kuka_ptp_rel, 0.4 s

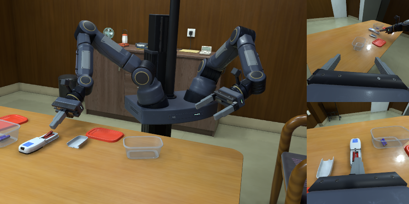R joints 125 40 73 117 14 -29 118, 299 -668 44, 57 -66 -50, -76 -65 0, 0. L joints -22 59 -4 65 60 57 73, 570 -178 140, -3 -91 -41, -100 3 0, 108. Torso joints 337. Camera 1350 -779 468, -85 42 -30, 43 90 5

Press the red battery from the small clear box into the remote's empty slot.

R: PTP_REL {A1 -1.42, A2 2.64, A3 -1.43, A4 -0.32, A5 -1.52, A6 -1.51, A7 -0.72}
R: GRIP(1.9)
